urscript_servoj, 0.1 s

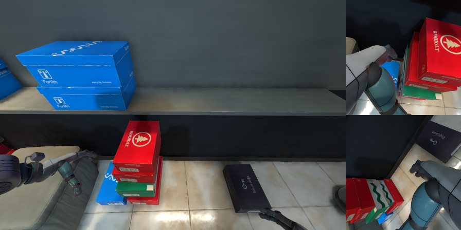R joints -5 9 40 134 83 -72 51, 359 -315 525, 24 94 -23, 66 -34 -67, 119, tips 21 -44 130, 30 160 131, 6 160 131. L joints 33 101 -31 129 60 -19 89, 540 352 551, -10 -64 -76, -88 -30 36, 119, tips 21 44 130, 30 -159 131, 5 -160 132. Torso joints 161. Base. Head 0 42. Camera 304 0 1101, 74 0 -67, 0 -100 0
servoj([-0.0857, 0.1623, 0.6944, 2.3339, 1.4483, -1.2629, 0.8823]) # right
rq_move(0) # right
set_thumb([0.021, -0.044, 0.130]) # right
set_index([0.030, 0.160, 0.131]) # right
set_middle([0.006, 0.160, 0.131]) # right
servoj([0.5821, 1.7585, -0.5338, 2.2487, 1.0406, -0.3292, 1.5596]) # left
rq_move(0) # left
set_thumb([0.021, 0.044, 0.130]) # left
set_index([0.030, -0.159, 0.131]) # left
set_middle([0.005, -0.160, 0.132]) # left
set_torso([0.161])
set_base([0.000, 0.000, 0.0000])
set_head([0.0012, 0.7336])

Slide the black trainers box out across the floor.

servoj([-0.0869, 0.1602, 0.6953, 2.3352, 1.4489, -1.2620, 0.8809]) # right
set_middle([0.006, 0.159, 0.132]) # right
servoj([0.5855, 1.7608, -0.5394, 2.2497, 1.0356, -0.3246, 1.5649]) # left
set_middle([0.006, -0.160, 0.132]) # left
set_base([0.012, -0.009, -0.0001])
set_head([0.0038, 0.7351])
